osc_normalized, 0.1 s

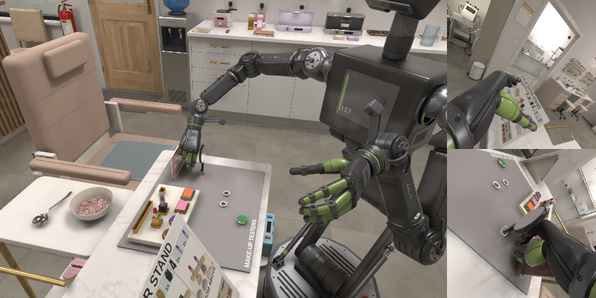R 443 -430 40, 19 -8 -98, 57 82 5, 10, tips 15 32 124, 23 55 125, 7 59 125, -10 40 58, -21 40 53. L 506 151 379, 79 -54 -29, -60 -78 -17, 96, tips 15 12 123, 21 -106 124, 4 -106 125, -13 -107 122, -28 -104 102. Base. Camera 860 415 738, -47 -69 -56, -84 55 2

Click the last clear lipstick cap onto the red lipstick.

[0.005, 0.004, 0.076, 0.000, 0.000, 0.000, 1.00, -0.001, 0.006, -0.003, 0.000, -0.007, -0.003, 0.000, -0.007, -0.003, 0.000, 0.000, 0.000, 0.000, 0.000, 0.000, 0.000, 0.000, 0.000, 0.000, 0.000, 0.000, -1.00, 0.000, 0.000, 0.000, 0.000, 0.000, 0.000, 0.000, 0.000, 0.000, 0.000, 0.000, 0.000, 0.000, 0.000, 0.000, 0.000, 0.000, 0.000]
